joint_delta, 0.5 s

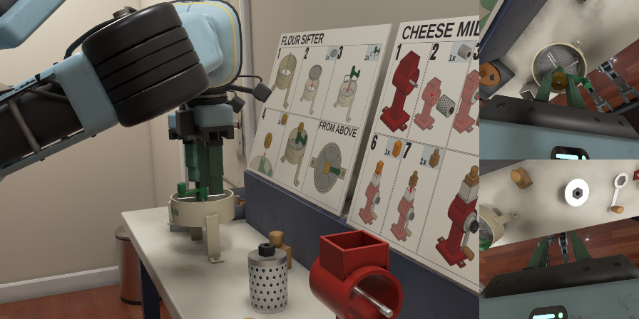R joints 146 40 -98 110 -67 91 -110, 452 -164 187, 0 1 -100, -2 -100 -1, 42. L joints 128 23 -84 94 -80 99 -162, 500 73 152, 0 1 -100, -82 -57 0, 27. Torso joints 383. Base. Camera 207 -1016 388, 32 93 -19, 94 -33 -5

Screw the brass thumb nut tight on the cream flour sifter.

L501497499496501504499512 B500500500
